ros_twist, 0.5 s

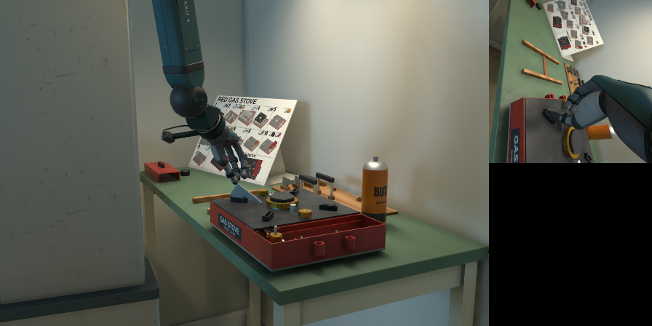R 306 -383 128, -9 -31 -95, 77 -62 13, 13, tips 16 33 124, 21 61 126, 4 61 125. Base. Camera -792 -52 383, 93 -30 -19, -31 -95 -1

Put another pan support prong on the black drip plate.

twist: {linear: {x: 0.000, y: -0.002, z: 0.005}, angular: {x: 0.07, y: -0.03, z: -0.07}}
gripper: {position: 0.013}
thumb: {thumb_x: -0.002, thumb_y: -0.002, thumb_z: 0.000}
index: {index_x: 0.000, index_y: 0.000, index_z: 0.000}
middle: {middle_x: 0.000, middle_y: 0.000, middle_z: 0.000}
cmd_vel: {linear: {x: 0.000, y: 0.000}, angular: {z: 0.000}}
